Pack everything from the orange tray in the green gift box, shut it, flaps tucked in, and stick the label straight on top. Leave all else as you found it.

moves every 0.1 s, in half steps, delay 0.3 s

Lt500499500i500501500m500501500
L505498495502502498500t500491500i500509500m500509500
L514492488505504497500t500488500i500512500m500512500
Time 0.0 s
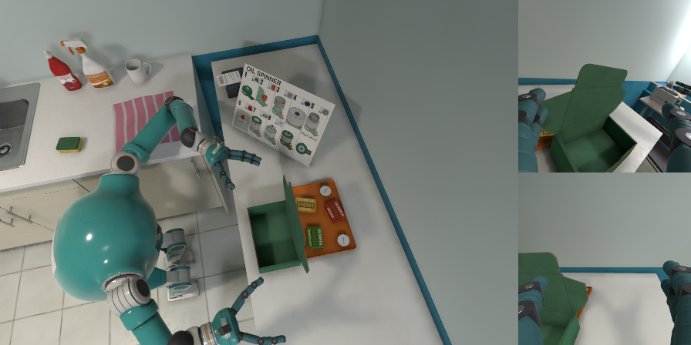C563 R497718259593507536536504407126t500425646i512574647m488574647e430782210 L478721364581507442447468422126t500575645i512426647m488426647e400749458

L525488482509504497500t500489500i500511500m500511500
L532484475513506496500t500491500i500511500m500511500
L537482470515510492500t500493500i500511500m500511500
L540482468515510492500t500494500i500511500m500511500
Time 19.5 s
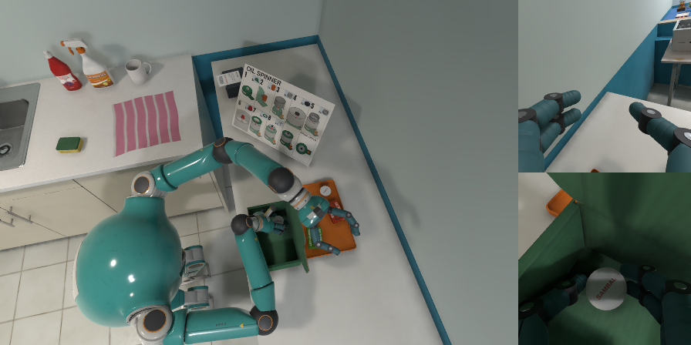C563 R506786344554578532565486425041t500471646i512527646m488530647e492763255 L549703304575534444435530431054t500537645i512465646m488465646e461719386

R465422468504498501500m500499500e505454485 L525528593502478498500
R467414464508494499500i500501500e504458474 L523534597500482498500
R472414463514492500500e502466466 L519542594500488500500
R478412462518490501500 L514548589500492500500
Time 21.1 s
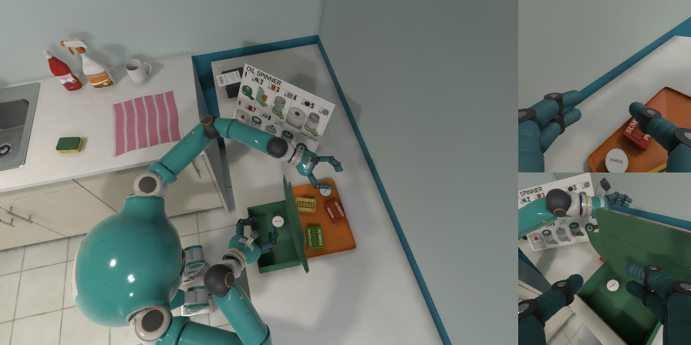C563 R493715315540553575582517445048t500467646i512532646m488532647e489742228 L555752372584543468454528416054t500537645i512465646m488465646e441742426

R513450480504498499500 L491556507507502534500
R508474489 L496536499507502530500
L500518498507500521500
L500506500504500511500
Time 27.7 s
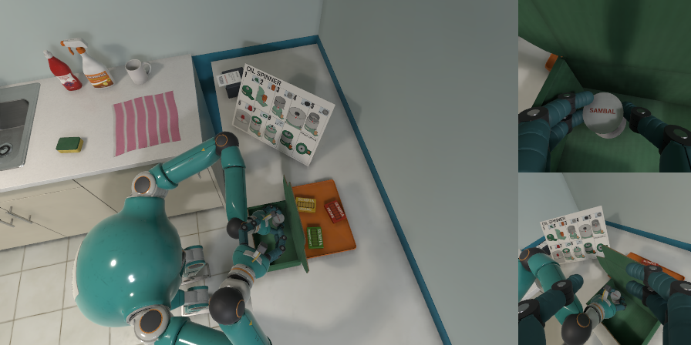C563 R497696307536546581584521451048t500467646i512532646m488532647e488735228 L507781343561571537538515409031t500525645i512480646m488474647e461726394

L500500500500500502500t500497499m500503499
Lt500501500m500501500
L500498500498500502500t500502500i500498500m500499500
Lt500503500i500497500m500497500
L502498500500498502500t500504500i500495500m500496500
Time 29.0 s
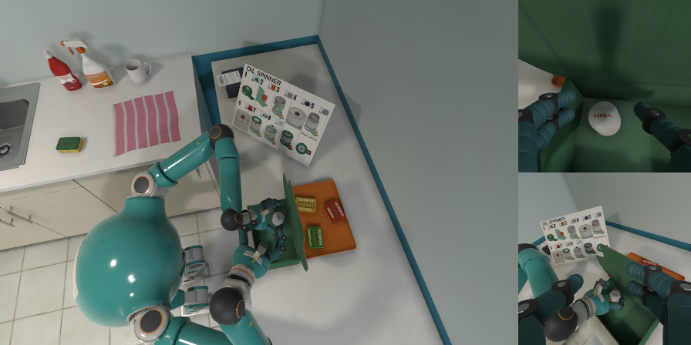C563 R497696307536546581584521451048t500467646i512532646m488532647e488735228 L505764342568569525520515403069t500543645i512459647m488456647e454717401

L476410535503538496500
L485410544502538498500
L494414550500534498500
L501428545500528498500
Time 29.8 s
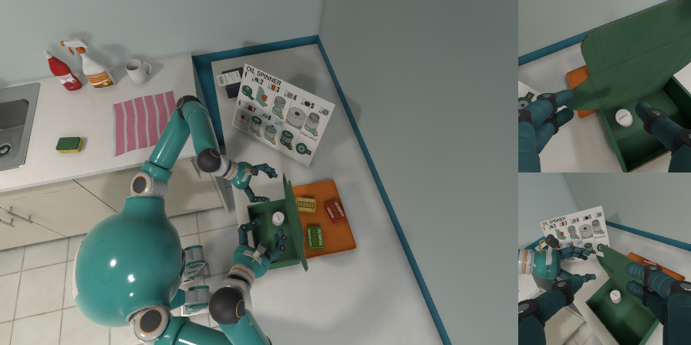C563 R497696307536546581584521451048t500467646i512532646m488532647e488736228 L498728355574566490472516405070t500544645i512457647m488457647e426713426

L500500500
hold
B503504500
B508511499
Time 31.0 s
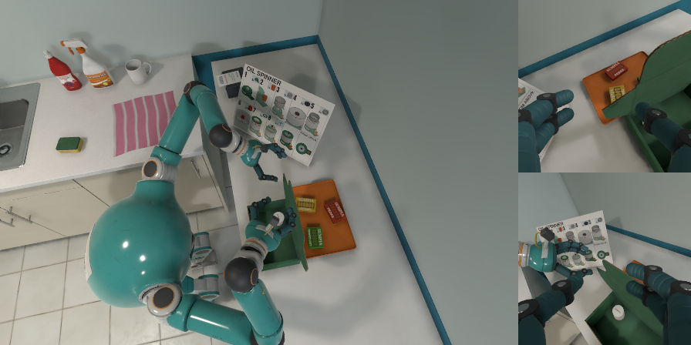C563 R506696326536546581584521450048t500467646i512532646m488532647e497735247 L508727375574566489471517406070t500544645i512457647m488457647e435712446

B513517499
B508510499
hold
hold
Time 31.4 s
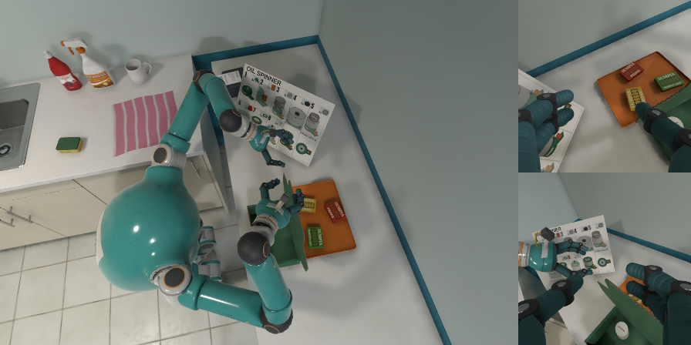C563 R512696338536546581584521450048t500467646i512532646m488532647e502735258 L514727387574566489471517406070t500544645i512457647m488457647e441712458

L521500481502510500500 B500500500
L546506467502520502500
L565520460501526506500
L571532453501532506500
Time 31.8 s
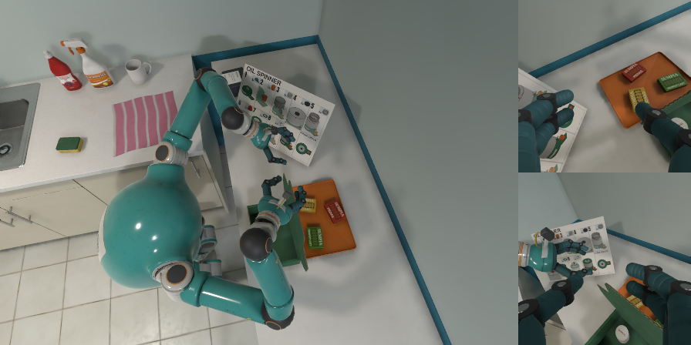C563 R511696338536546581584521450048t500467646i512532646m488532647e503735259 L516727386574566487468517407070t500544645i512457647m488457647e443712458

L565542450501536504500
L560548453501538504500
L557552461501538504500
L555556462501536504500
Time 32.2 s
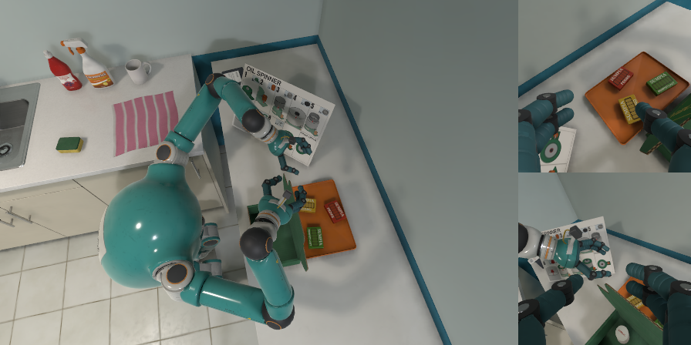C563 R512696339536546581584521450048t500467646i512532646m488532647e503735259 L530734376565570471446516417070t500544645i512457647m488457647e454717453

L551560462501536504500e543538471
L547562463501536504500e542536466
L546566465501536504500
L544570467503536505500
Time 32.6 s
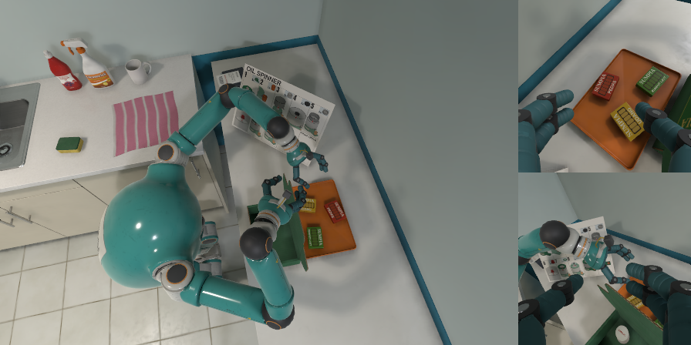C563 R512696339536546581584521450048t500467646i512532646m488532647e503735259 L542746367552573456425515436070t500544645i512457647m488457647e464725447

L542574466504536503500
L540578466502536502500
L533568471502528502500
L522552479502520502500
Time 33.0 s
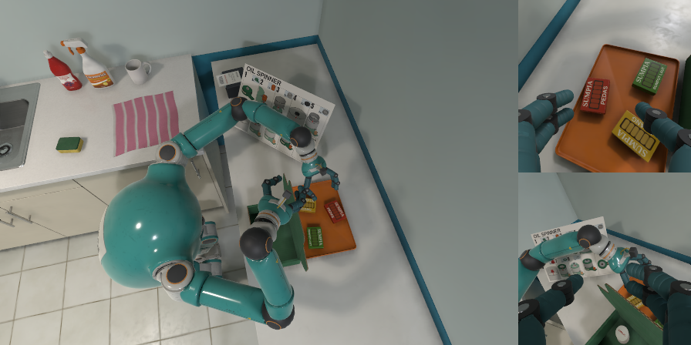C563 R512696339536546581584521450048t500467646i512532646m488532647e503735259 L551761359535576445410512459070t500544645i512457647m488457647e474735436

L510526489500510500500
L502508498500504500500
L500500500
hold
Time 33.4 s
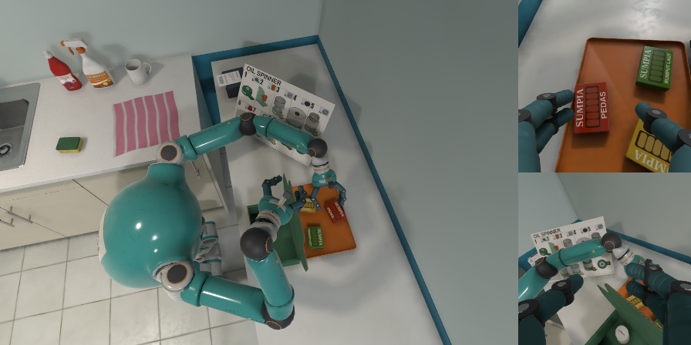C563 R512696339536546581584521450048t500467646i512532646m488532647e503735259 L556773354524577440404511474070t500544645i512457647m488457647e479743427

L502502498
L515514494
L530530491
L532540489
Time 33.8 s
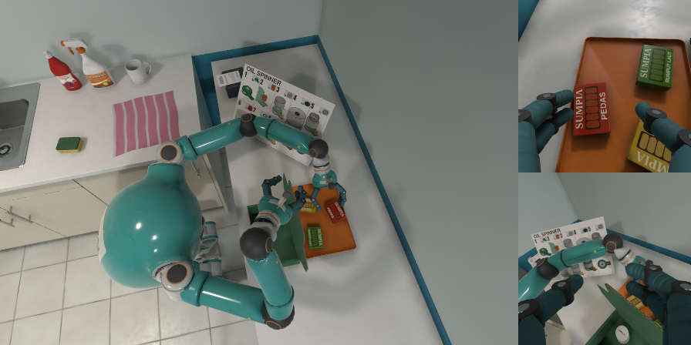C563 R512696339536546581584521450048t500467646i512532646m488532647e503735259 L556773354524577440404511475070t500544645i512457647m488457647e480743427

L526540492500502500500
L509530495
L495518495
L487510494
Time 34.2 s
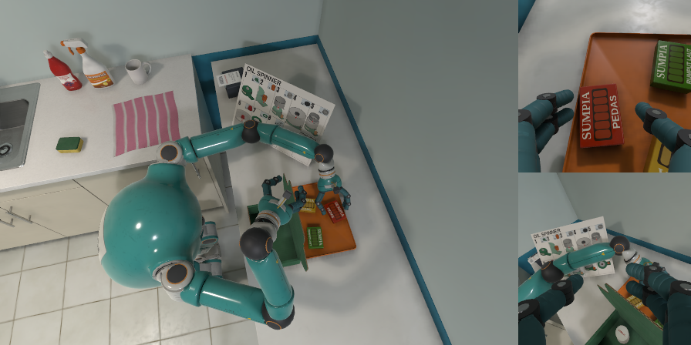C563 R512696339536546581584521450048t500467646i512532646m488532647e503735259 L562781352523577440404510476070t500544645i512457647m488457647e482747420

L485504493
L485502495
L487504496
L488510496
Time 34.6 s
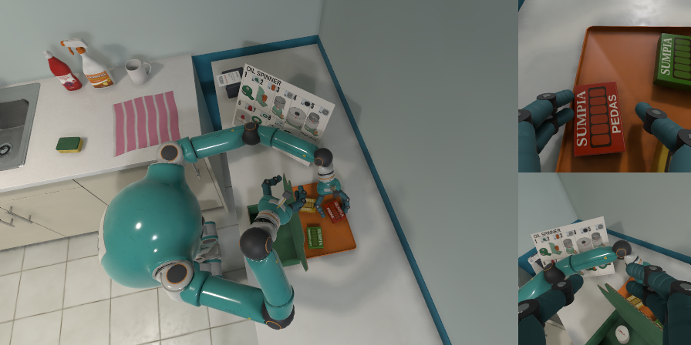C563 R512696339536546581584521450048t500467646i512532646m488532647e503735259 L560783350523577440404511476070t500544645i512457647m488457647e482748422

L492514497
L496510497
hold
hold
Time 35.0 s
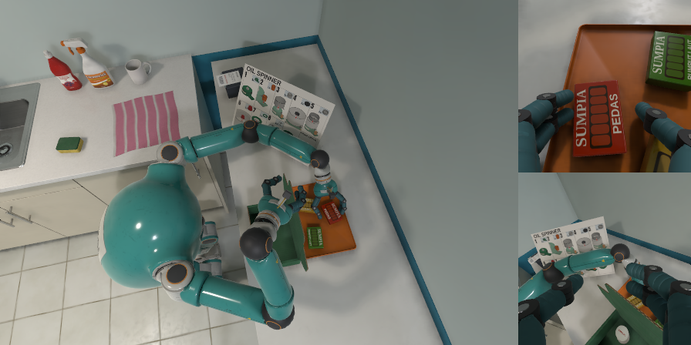C563 R512696339536546581584521450048t500467646i512532646m488532647e503735259 L558786349524577440404511476070t500544645i512457647m488457647e481750424

Lt500492500i500508500m500508500
Lt500499500i500501500m500501500
Lt500495500i500504500m500504500
Lt500494499i500505499m500505499
hold
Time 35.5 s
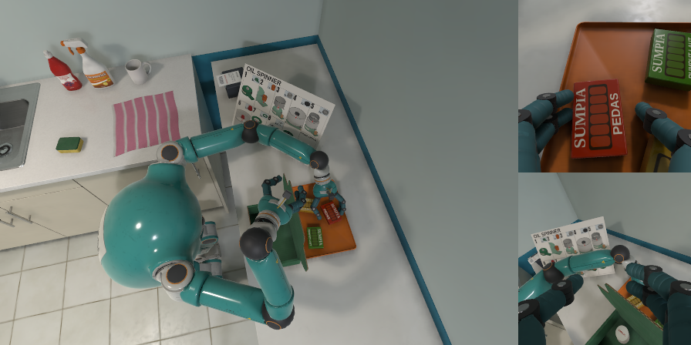C563 R512696339536546581584521450048t500467646i512532646m488532647e503735259 L558786349523577440404511476064t500541646i512460647m488459647e481750424

Lt500498500i500503500m500503500
Lt500497500i500504500m500505500
Lt500498500i500501500m500502500
Lt500494500i500504500m500504500
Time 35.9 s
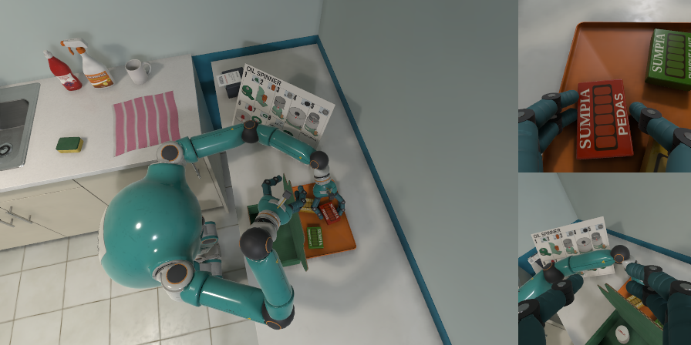C563 R512696339536546581584521450048t500467646i512532646m488532647e503735259 L558786349523577440404511476054t500535645i512465646m488464646e481750424

hold
L500488500t500494500i500503500m500505500
L500468502500500502500i500504500m500507499
L492454511498498510500t500495499
L479452527498496522500t500494499
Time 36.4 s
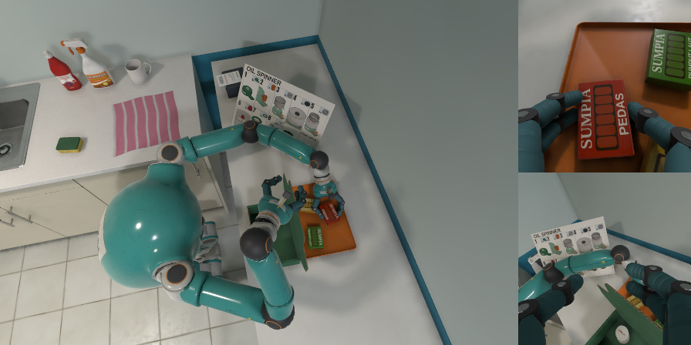C563 R512696339536546581584521450048t500467646i512532646m488532647e503735259 L558785349523577440404511476050t500533646i512468646m488465647e481749424

L464456547499494528500
L448460560500490526500
L436462571502486523500e464472573
L433464572505484519500e457470574
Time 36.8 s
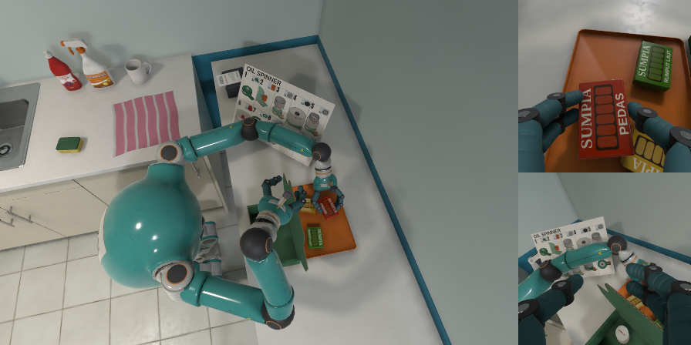C563 R512696339536546581584521450048t500467646i512532646m488532647e503735259 L552774357513579440404495472049t500533646i512468647m488465647e480744426

L430466570505484517500e454472571
L428468567506482515500e444472572
L426474567506478513500
L425472563508476511500
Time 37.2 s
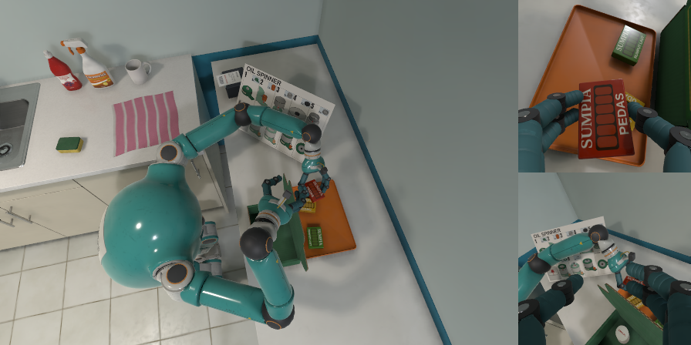C563 R512696339536546581584521450048t500467646i512532646m488532647e503735259 L538767371510582443409484461049t500533646i512468647m488465647e471738442

L422472556508474511500
L421474550510472512500
L422476540513470510500
L431480525513468508500
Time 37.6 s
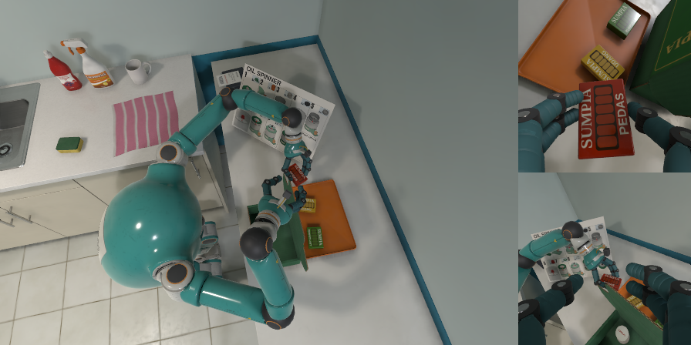C563 R512696339536546581584521450048t500467646i512532646m488532647e503735259 L522761385512586450420479444049t500533646i512468647m488465647e457732457

L440484510511466506500
L448488496512466504500
L457492479514468502500e491468494
L463498464514468500500
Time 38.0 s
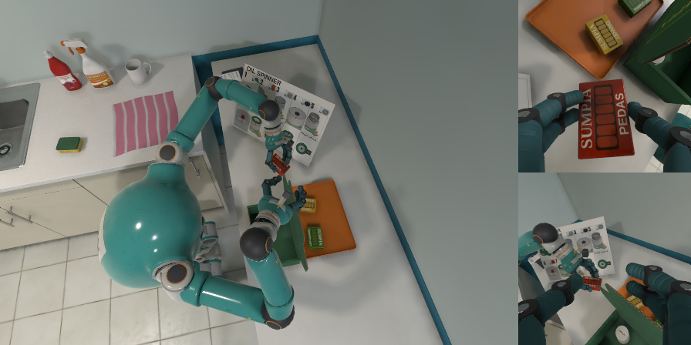C563 R512696339536546581584521450048t500467646i512532646m488532647e503735259 L506757391519591462437481425049t500533646i512468647m488465647e445726464

L474500447512468498500
L483504432512468498500
L491506417513468496500
L499510407511468494500
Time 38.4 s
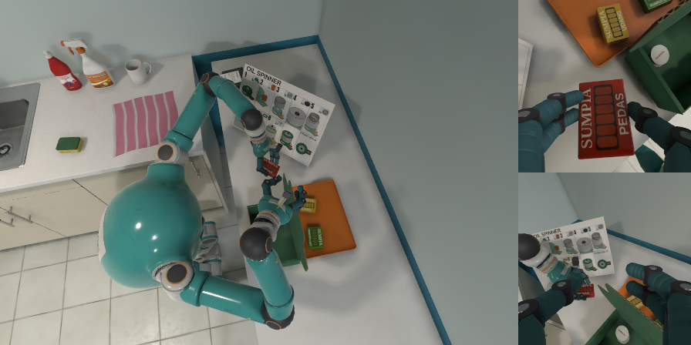C563 R512696339536546581584521450048t500467646i512532646m488532647e503735259 L498756384527594477458490410049t500533646i512468647m488465647e446720460

L507514398510470491500e572460396
L513514397510474489500
L517514397510476487500
L520516400508480487500
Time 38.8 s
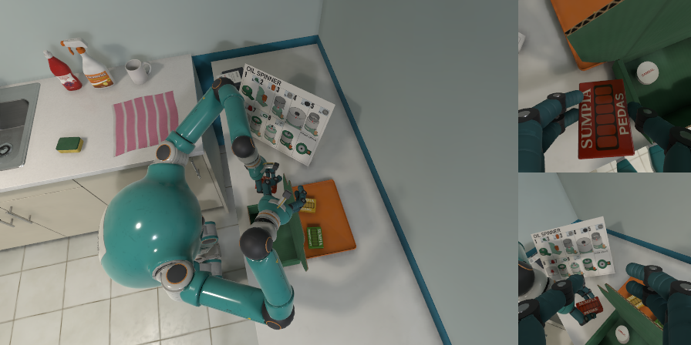C563 R512696339536546581584521450048t500467646i512532646m488532647e503735259 L498758365535594492480499402049t500533646i512468647m488465647e461712442

L525518399506482487500
L526518401505484485500e524488378
L526520401506488479500
L526520405504492474500
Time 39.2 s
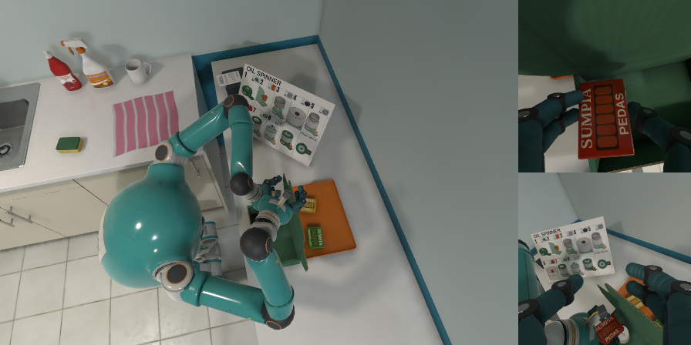C563 R512696339536546581584521450048t500467646i512532646m488532647e503735259 L503762342543590505496508400049t500533646i512468647m488465647e473708414

L520518426502496474500
L513512458502498476500
L505506483501500484500
L501502496499502494500
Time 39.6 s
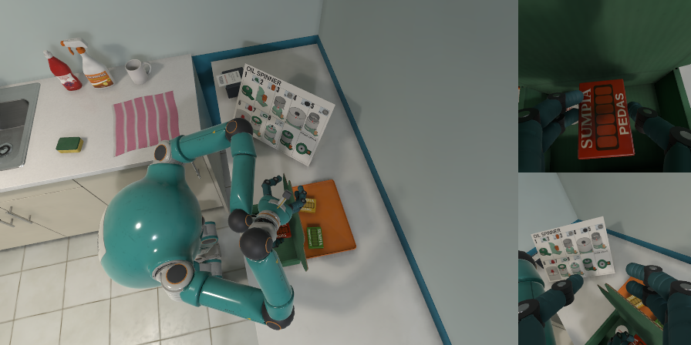C563 R512696339536546581584521450048t500467646i512532646m488532647e503735259 L508766323557581512505511401049t500533646i512468647m488465647e474707390

L500500500
hold
hold
L498526502
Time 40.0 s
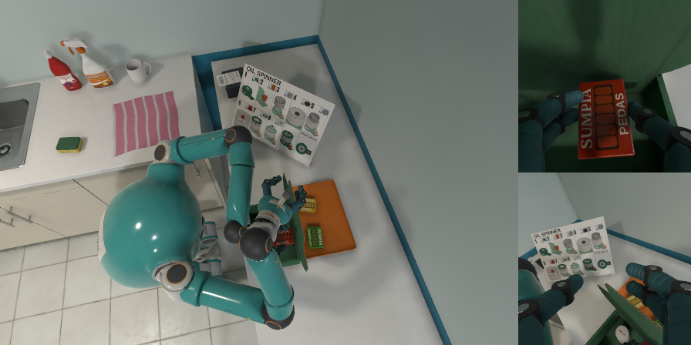C563 R512696339536546581584521450048t500467646i512532646m488532647e503735259 L509767320563576512506511401049t500533646i512468647m488465647e474707387

L497554504
L499570504
L500570502
L498558502
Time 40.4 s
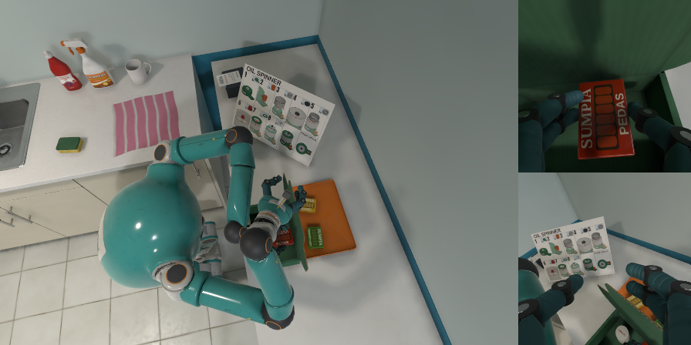C563 R512696339536546581584521450048t500467646i512532646m488532647e503735259 L509772321563577512506511401049t500533646i512468647m488465647e475710386

L498542500e506516491
L500524500
hold
hold
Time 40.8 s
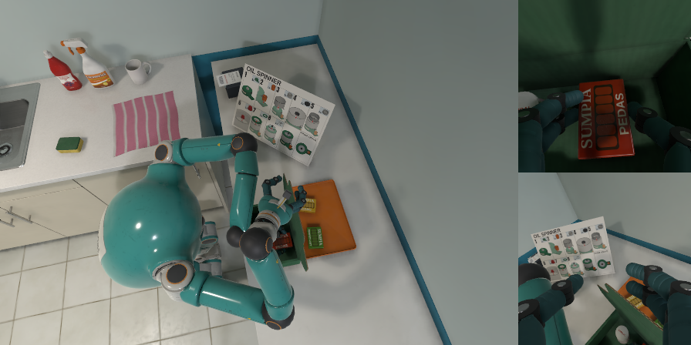C563 R512696339536546581584521450048t500467646i512532646m488532647e503735259 L509785321563577512506511401049t500533646i512468647m488465647e478716384

hold
Lt500497500i500502500m500503500
L500500500500500502500t500499500i500501500m500500501
Lt500502500i500498500m500498500
L500494502500500502500t500503500i500497500m500497500
